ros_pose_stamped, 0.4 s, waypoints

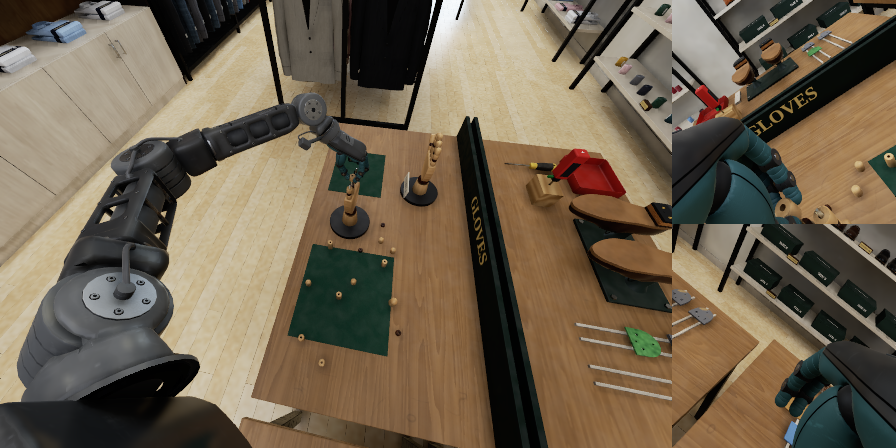R 422 -458 1123, 0 1 -100, 76 -65 0, 56, tips 15 11 124, 24 82 125, 6 82 125, -10 41 66. L 554 445 995, 4 -6 -100, -71 71 -7, 8, tips 15 -35 123, 25 -57 125, 6 -58 125, -10 -43 56. Base. Head 53 56. Camera 203 57 1521, 34 45 -83, 80 -60 0
right_pose: {position: {x: 0.4218, y: -0.4580, z: 1.1229}, orientation: {x: -0.909, y: -0.418, z: -0.004, w: 0.004}}
right_gripper: {position: 0.0556}
right_thumb: {thumb_x: 0.0153, thumb_y: 0.0113, thumb_z: 0.1245}
right_index: {index_x: 0.0242, index_y: 0.0817, index_z: 0.1255}
right_middle: {middle_x: 0.0063, middle_y: 0.0820, middle_z: 0.1253}
right_ring: {ring_x: -0.0099, ring_y: 0.0406, ring_z: 0.0659}
left_pose: {position: {x: 0.5535, y: 0.4448, z: 0.9950}, orientation: {x: -0.382, y: 0.923, z: -0.033, w: 0.006}}
left_gripper: {position: 0.0078}
left_thumb: {thumb_x: 0.0150, thumb_y: -0.0345, thumb_z: 0.1233}
left_index: {index_x: 0.0246, index_y: -0.0568, index_z: 0.1249}
left_middle: {middle_x: 0.0060, middle_y: -0.0578, middle_z: 0.1246}
left_ring: {ring_x: -0.0099, ring_y: -0.0430, ring_z: 0.0558}
base: {forward: 0.0000, left: 0.0000, turn_left: 0.000}
head: {pan: 0.926, tilt: 0.979}

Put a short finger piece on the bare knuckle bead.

right_gripper: {position: 0.0557}
right_thumb: {thumb_x: 0.0152, thumb_y: 0.0114, thumb_z: 0.1245}
right_ring: {ring_x: -0.0099, ring_y: 0.0406, ring_z: 0.0660}
left_pose: {position: {x: 0.5534, y: 0.4450, z: 0.9762}, orientation: {x: -0.383, y: 0.923, z: -0.031, w: 0.008}}
left_gripper: {position: 0.0000}
left_thumb: {thumb_x: 0.0150, thumb_y: -0.0375, thumb_z: 0.1223}
left_index: {index_x: 0.0236, index_y: -0.0548, index_z: 0.1239}
left_middle: {middle_x: 0.0060, middle_y: -0.0558, middle_z: 0.1236}
left_ring: {ring_x: -0.0099, ring_y: -0.0426, ring_z: 0.0556}
head: {pan: 0.916, tilt: 0.980}
